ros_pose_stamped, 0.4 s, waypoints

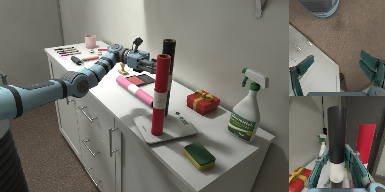R 411 -652 246, -44 -90 0, -90 44 0, 41. L 552 212 7, 0 0 -100, 0 100 0, 120. Camera -388 -675 570, 86 10 -49, 15 -99 5
right_pose: {position: {x: 0.4108, y: -0.6515, z: 0.2459}, orientation: {x: 0.375, y: -0.599, z: 0.374, w: 0.600}}
right_gripper: {position: 0.0414}
left_pose: {position: {x: 0.5518, y: 0.2117, z: 0.0067}, orientation: {x: 0.000, y: -1.000, z: -0.001, w: 0.000}}
left_gripper: {position: 0.1200}

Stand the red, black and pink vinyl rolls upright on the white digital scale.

right_pose: {position: {x: 0.4066, y: -0.6615, z: 0.2430}, orientation: {x: 0.375, y: -0.600, z: 0.374, w: 0.600}}
right_gripper: {position: 0.0319}
left_pose: {position: {x: 0.5518, y: 0.2119, z: 0.0066}, orientation: {x: -0.001, y: -1.000, z: 0.000, w: 0.000}}
